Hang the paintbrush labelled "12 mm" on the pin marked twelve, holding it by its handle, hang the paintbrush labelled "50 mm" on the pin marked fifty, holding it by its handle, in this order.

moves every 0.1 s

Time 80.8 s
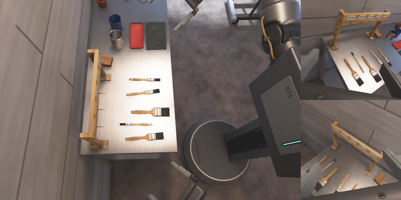C571 R508630370429552453432467565110e597613447 L506672247433547558560489579110e569665154

hold
hold
Re505494499
Re508490498
R499500501
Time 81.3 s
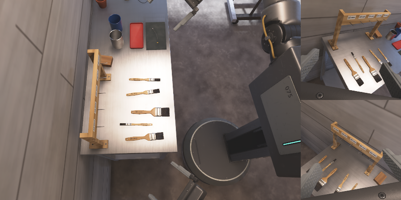C571 R508630371429552453432467566110e599611446 L506672247433547558560489579110e569665155

R497504504498502500500e503501500
R492511509496505499500e499511503
R486519517493509498500
R480527524490512497500
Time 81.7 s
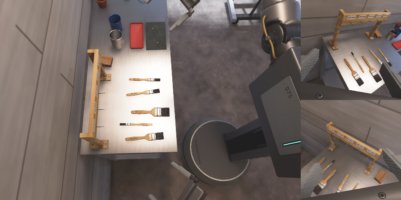C571 R504635375426550455437472573110e599615447 L506672247433547558560489579110e569665155

R476533528488515497500
R475537529488516497500
R475539528488516496500
R475540526488516496500
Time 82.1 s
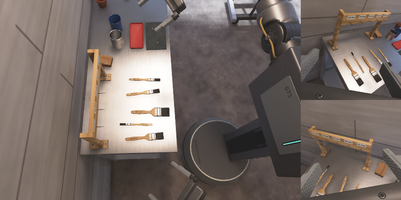C571 R494649386420547463453488587110e594633450 L506672247433547558560489579110e569665155

R475543525488517495500e489545500
R476546524488517495500e493538498
R477549521489517495500e495533498
R479552517489517495500e494533496
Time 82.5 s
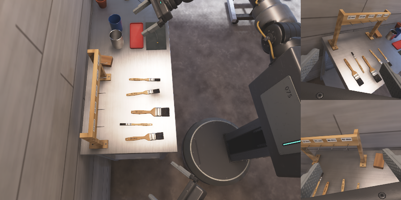C571 R485667395416547474473505596110e591649450 L506672247433547558560489579110e569665155

R481554512490516494500e489536493
R483557506491515493500
R486559498492513492500
R490560491493512492500
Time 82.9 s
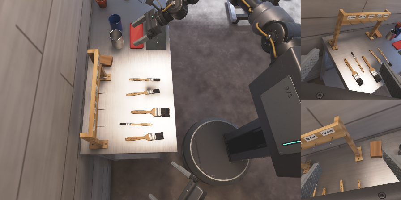C571 R479689397417553484493519598110e586665446 L506672247433547558560489579110e569665155

R494558485495510492500
R496556480497509493500
R499554473498508493500
R501552468498507493500
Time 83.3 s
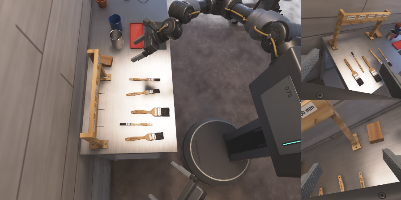C571 R477711388421560491506524597110e579681438 L506672247433547558560489579110e569665155

R504548463499505493500
R506545459501504493500
R508539456502503495500
R510534452503501496500
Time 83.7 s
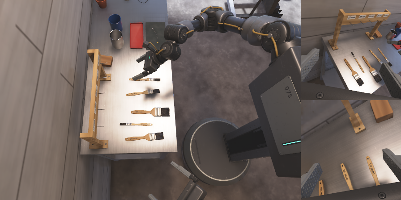C571 R479728372425566495513522597110e572696426 L506672247433547558560489579110e569665155

R513529449504500497500e489534462
R514523446505499498500e488532460
R516519446505498499500e491528463
R516516445505497500500e490519469
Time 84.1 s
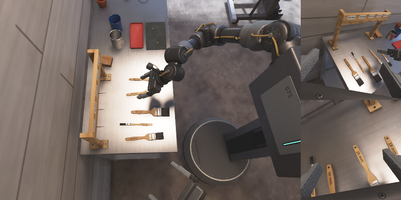C571 R485737352427568498512516598110e568708412 L506672247433547558560489579110e569665155

R517513444506497501500e482506477
R518510443506497502500e469492480
R519507444506496502500
R518506445506495503500
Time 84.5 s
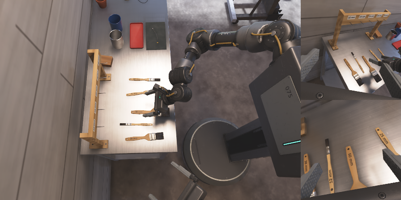C571 R491741330426567500507508599110e558707403 L506672247433547558560489579110e569665155

R518505447506495502500
R515503454506496503500
R513504466505497501500
R508501478503498501500
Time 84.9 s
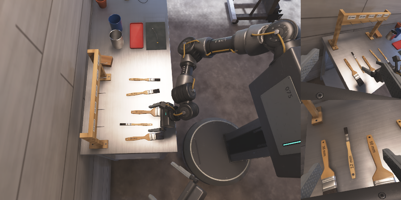C571 R496742313423564502502500600110e547706388 L506672246433547558560489579110e569665155

R505501489
hold
hold
hold
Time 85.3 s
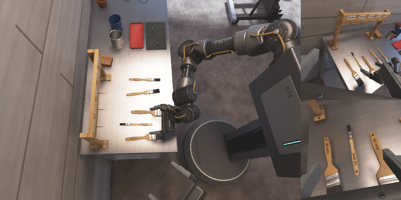C571 R497742312423564501502500600110e547707386 L506672247433547558560489579110e569665155

R497505501500500500460
R493512500500500500460
R487523500500500500460
R482532500500499500460
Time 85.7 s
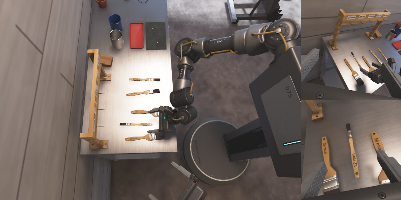C571 R494748312423564501502500600083e542703385 L506672247433547558560489579110e569665155

R481535501501499500460
R482532502501500500460
R489525501500500499500
R493517501
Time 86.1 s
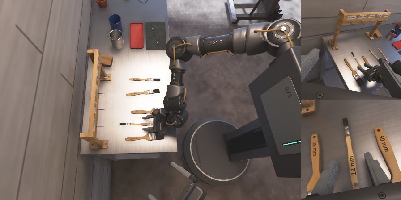C571 R487759312423564502502500600042e531690379 L506672246433547558560489579110e569665155

R497509500
hold
hold
hold
R500500500500500500464
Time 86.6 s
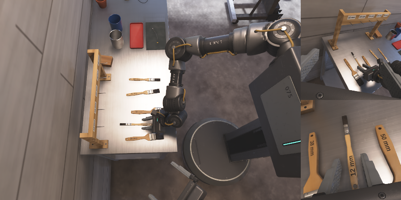C571 R487761312423564501502500600036e530689378 L506672247433547558560489579110e569665155

hold
hold
hold
hold
hold
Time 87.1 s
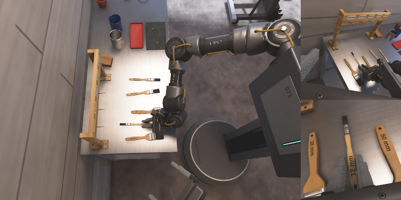C571 R487761312423564501502500600014e530689378 L506672247433547558560489579110e569665155

hold
hold
hold
Re493492492
Re488485484
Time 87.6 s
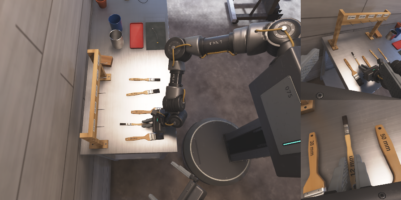C571 R487761312423564501501500600014e529688377 L506672247433547558560489579110e569665155

Re486481479
Re487482477
R500500500e488481474
Re488479470
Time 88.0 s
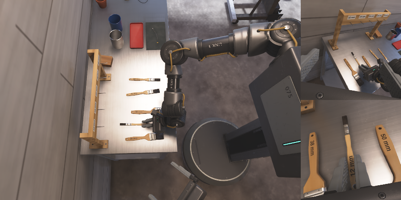C571 R487761312423564501501500600014e524680368 L506672247433547558560489579110e569665155

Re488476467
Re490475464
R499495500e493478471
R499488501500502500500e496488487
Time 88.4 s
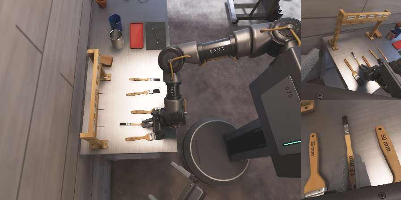C571 R487760312423564501502500600014e519670356 L506672246433547558560489579110e569665155

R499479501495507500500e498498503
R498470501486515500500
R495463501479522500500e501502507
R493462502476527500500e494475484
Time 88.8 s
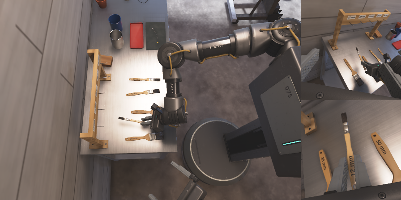C571 R486748313424565504522519596014e519671359 L506671247433547558560489579110e569665155

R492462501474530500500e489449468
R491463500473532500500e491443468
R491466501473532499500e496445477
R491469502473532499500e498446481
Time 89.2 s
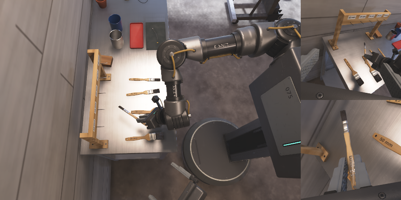C571 R482735313427568511556549566014e516651349 L506672246433547558560488579110e569665155

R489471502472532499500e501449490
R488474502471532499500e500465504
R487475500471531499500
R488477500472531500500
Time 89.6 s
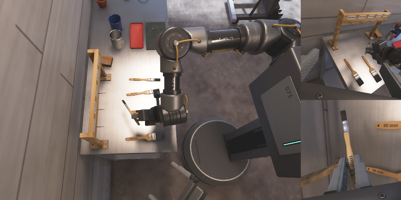C571 R478725313433573514575565515014e516637349 L506672247433547558560489579110e569665155

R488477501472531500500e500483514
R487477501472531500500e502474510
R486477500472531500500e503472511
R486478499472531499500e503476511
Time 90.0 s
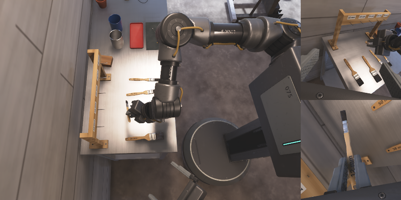C571 R473716313439578513569561460014e516628354 L506672247433547558560489579110e569665155

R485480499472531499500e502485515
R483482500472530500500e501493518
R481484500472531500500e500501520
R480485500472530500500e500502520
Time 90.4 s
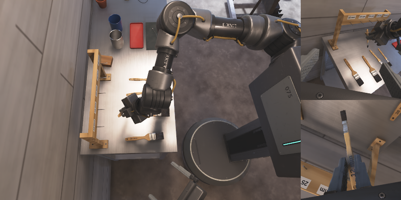C571 R466709313443582507542537417014e517625360 L506672247433547558560489579110e569665155

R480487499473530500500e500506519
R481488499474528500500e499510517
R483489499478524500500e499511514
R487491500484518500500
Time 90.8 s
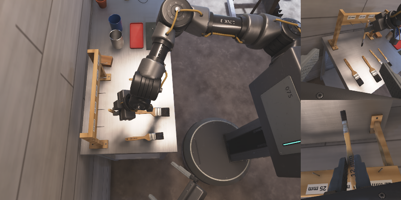C571 R459704313445583500509507401014e517628366 L506672247433547558560489579110e569665155

R493496500490511500500
R497498500
hold
hold
hold
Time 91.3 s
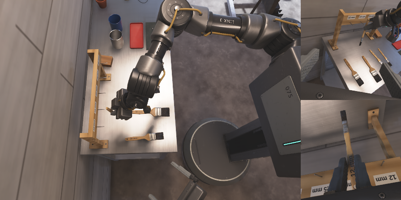C571 R458704313444583499502500400014e517629368 L506672247433547558560489579110e569665155

R500502496500500502500
R499506491500500504500
R499512482500500508500
R498516475500500511500
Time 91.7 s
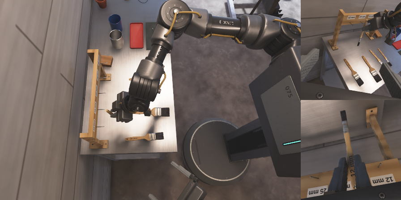C571 R457706310440580499502500400014e516631365 L506672247433547558560489579110e569665155

R497518471500499513500
R497518472500499513500e499527479
R498514479500500510500e499528484
R499510486499500507500e500524492
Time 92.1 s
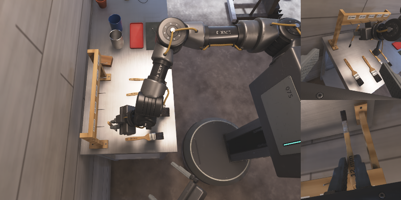C571 R456713299429570499503501400014e515640357 L506672246433547558560489579110e569665155

R495505492e499515497
R492503496500500502500e500511498
R490502498e500510499
R491503499e500509500
